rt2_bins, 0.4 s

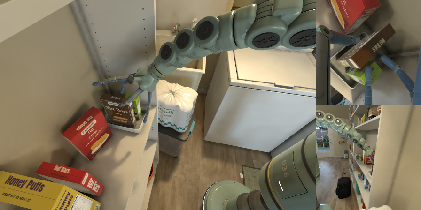R 758 -147 201, 67 11 -73, 3 -99 -12, 57, tips 0 -37 191, 123 -40 178, 20 27 191, -20 28 191, -121 -39 179. Camera 517 240 676, 15 -62 -77, -97 -22 -1

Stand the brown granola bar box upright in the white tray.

0 82 127 168 128 149 120 143 128 124 129 135 126 122 131 131 128 125 131 128 121 126 122
